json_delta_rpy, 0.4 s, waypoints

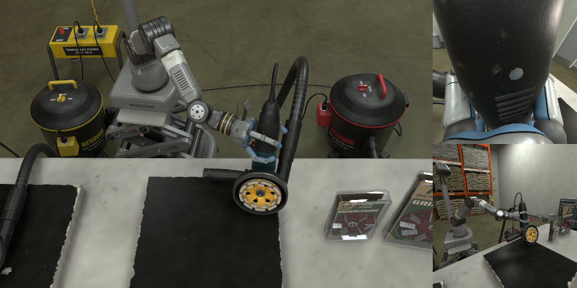R 536 -418 970, 95 -27 -13, -29 -78 -56, 64, tips 0 -40 122, 25 0 118, 0 38 121, -31 0 120. Camera 540 -1074 1803, -15 60 -78, 98 18 -6

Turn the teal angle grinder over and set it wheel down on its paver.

{"arm": {"position": {"x": 17.8, "y": 4.8, "z": 23.4}, "rotation": {"roll": 17.1, "pitch": -0.8, "yaw": -7.6}, "grip": 0.39, "thumb": {"thumb_x": 0.0, "thumb_y": 20.7, "thumb_z": -4.9}, "index": {"index_x": -27.9, "index_y": 0.0, "index_z": -14.0}, "middle": {"middle_x": 0.0, "middle_y": -37.5, "middle_z": -15.4}, "ring": {"ring_x": 32.1, "ring_y": 4.0, "ring_z": -14.4}}}
